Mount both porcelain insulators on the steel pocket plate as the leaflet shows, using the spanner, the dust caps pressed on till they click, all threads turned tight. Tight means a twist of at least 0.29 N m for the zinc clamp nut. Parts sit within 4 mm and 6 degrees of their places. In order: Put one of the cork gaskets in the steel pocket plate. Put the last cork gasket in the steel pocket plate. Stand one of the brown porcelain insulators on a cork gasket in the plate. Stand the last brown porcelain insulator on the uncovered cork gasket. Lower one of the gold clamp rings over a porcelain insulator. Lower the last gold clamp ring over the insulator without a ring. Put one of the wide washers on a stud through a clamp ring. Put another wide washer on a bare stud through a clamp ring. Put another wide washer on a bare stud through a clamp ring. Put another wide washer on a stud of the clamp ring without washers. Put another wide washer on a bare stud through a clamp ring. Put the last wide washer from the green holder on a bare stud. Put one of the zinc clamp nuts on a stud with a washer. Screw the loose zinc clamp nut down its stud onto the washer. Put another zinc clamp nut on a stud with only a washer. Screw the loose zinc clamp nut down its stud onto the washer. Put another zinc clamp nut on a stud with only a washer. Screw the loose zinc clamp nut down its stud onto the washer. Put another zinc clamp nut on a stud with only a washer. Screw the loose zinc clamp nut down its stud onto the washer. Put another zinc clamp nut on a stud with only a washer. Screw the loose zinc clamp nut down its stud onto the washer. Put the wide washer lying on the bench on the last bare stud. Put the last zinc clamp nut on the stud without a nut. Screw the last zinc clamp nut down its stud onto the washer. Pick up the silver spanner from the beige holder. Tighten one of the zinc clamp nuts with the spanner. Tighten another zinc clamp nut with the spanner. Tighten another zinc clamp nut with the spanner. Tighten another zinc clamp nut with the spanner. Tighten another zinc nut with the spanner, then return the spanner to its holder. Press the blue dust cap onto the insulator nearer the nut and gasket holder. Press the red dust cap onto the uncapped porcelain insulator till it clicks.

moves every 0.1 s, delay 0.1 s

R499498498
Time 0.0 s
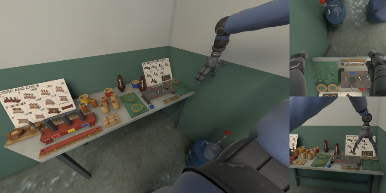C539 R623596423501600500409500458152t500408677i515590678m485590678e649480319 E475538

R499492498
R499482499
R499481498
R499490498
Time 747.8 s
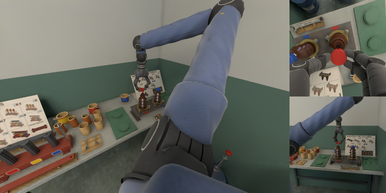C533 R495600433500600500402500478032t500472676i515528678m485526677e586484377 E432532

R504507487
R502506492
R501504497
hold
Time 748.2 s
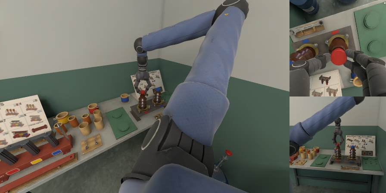C533 R496603430500600500402500478032t500472676i515528678m485526677e587485377 E432532

hold
hold
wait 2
R501499499
hold
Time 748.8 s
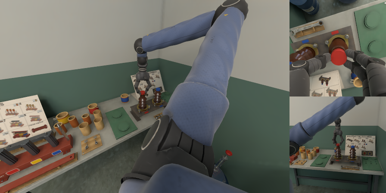C533 R496604430500600500402500478032t500472676i515528678m485526677e588485377 E432532

hold
R500498499
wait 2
R501501499
R501503499
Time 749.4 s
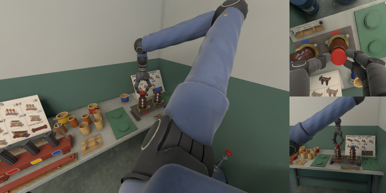C533 R496604430500600500402500478032t500472676i515528678m485526677e587485377 E432532

R500504498
R500504498
R501504498
R501505498
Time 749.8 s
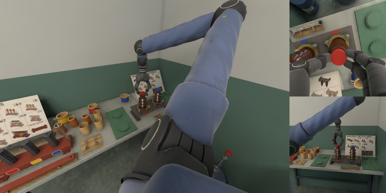C533 R496606430500600500402500478032t500472676i515528678m485526677e588486378 E432532

R501507499
R501507499
R501505498
R501505498
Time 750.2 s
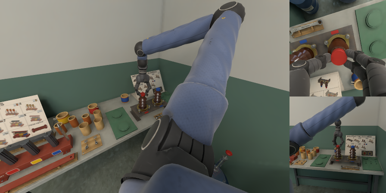C533 R496608430500600500402500478032t500472676i515528678m485526677e588487379 E432532

R501507498
R501509498
R501511498
R501499499
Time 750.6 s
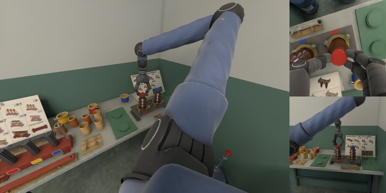C532 R496609431500600500402500478032t500473676i515528678m485526677e588488380 E432532

hold
hold
hold
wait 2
R501499498
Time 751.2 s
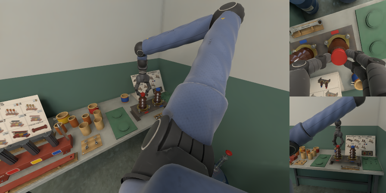C533 R496608430500600500402500478032t500473676i515528678m485527678e588488379 E432532

R501497498
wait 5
Rt500509497i500492498m500493498
Rt500500499i500499500m500499500
Rt500499500i500501500m500501500
R501498498t500498500i500503500m500502500
Rt500497500i500504500m500503500
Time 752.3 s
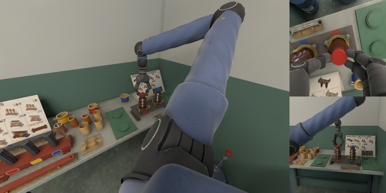C533 R496608430500600500402500478037t500471676i515531678m485529678e588487379 E432532

Rt500492501i500508500m500508500
Rt500489501i500509500m500513500
Rm500510500
Rt500495500m500505500
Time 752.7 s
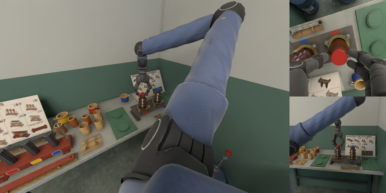C533 R496608430500600500402500478057t500461677i515539678m485540678e588487379 E432532

hold
Rt500499500
Rt500499500
R500494498
R500487498
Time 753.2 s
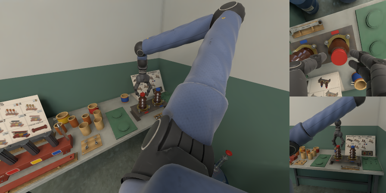C533 R496607430500600500402500478060t500458677i515541678m485541678e588487378 E432532

R501477498
R502466496
R507462489
R514466477
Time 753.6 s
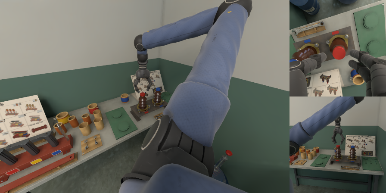C533 R499593427500600500402500478060t500458677i515541678m485541678e590481372 E432532

R521472466
R525481460
R523489463
R517494473
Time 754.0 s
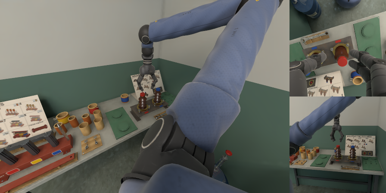C532 R508586412500600501402500478060t500458677i515541678m485541678e601477358 E432532

R509496484
R503498493
hold
hold
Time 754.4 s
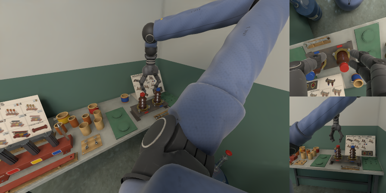C533 R510586409500600500402500478060t500458677i515541678m485541678e604476355 E432532

hold
hold
hold
hold
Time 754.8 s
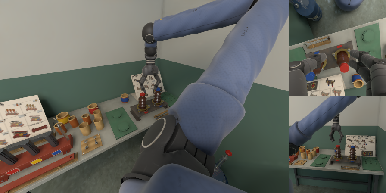C533 R510586409500600500402500478060t500458677i515541678m485541678e603476355 E432532

hold
hold
hold
hold
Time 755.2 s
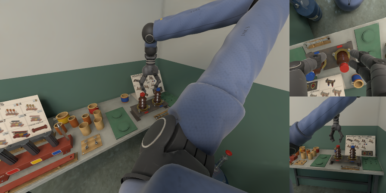C533 R510586409500600500402500478060t500458677i515541678m485541678e603476355 E432532

done
